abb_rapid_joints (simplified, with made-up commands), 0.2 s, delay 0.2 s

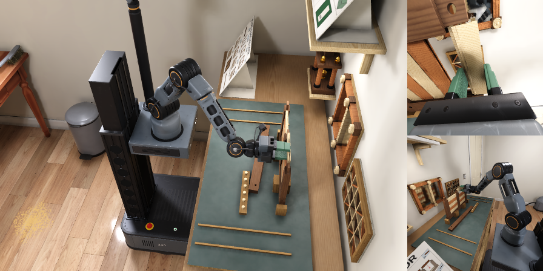R joints 38 27 106 -49 -55 -56, 600 -277 265, 100 0 0, 0 0 100, 35. Torso joints 502. Base. Camera 459 -1241 1322, -12 69 -72, 99 14 -3
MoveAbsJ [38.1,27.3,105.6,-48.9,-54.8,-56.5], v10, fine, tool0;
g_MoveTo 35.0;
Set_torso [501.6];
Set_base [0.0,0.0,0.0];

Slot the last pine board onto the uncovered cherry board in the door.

MoveAbsJ [38.1,28.5,105.9,-48.0,-55.8,-57.9], v30, fine, tool0;
g_MoveTo 26.9;
